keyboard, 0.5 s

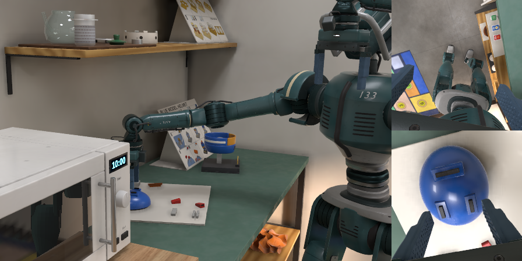R -207 526 1559, 1 100 0, 9 0 100, 65. L 342 111 1099, 0 100 0, -60 0 80, 110. Base. Camera 619, 0 21 98, 100 -2 0

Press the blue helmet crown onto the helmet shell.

R> a1 f23 z13
